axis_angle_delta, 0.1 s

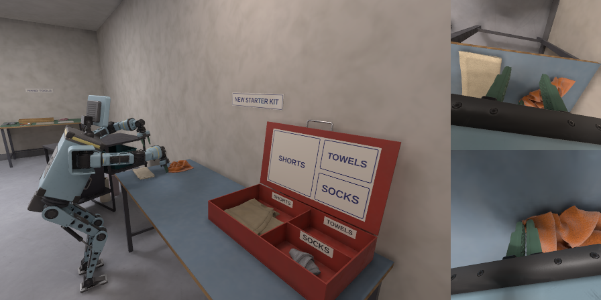R 692 -65 837, 25 -1 -97, 54 83 13, 5. L 607 214 1044, 21 -1 -98, 98 0 21, 48. Base. Camera -10 -1946 1561, 56 78 -26, 81 -58 1

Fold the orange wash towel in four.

right position: 0.2 0.4 -0.2; rotation: -0.60 0.79 0.13 0.3; gripper: 0.7
left position: 0.0 0.0 0.0
base: 0.0 0.0 0.0
